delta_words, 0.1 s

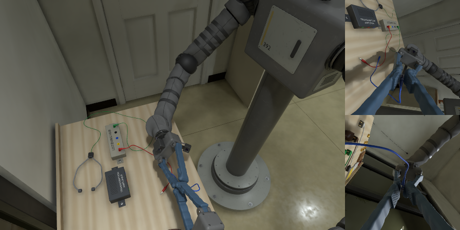R 22 602 244, 28 -23 -93, 59 -72 35, 14. L 25 593 217, -34 37 86, 27 -84 47, 6. Camera 784, 0 78 63, 100 0 0

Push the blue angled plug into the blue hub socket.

R down 1 away 1 tipaway 0 L right 0 close 6
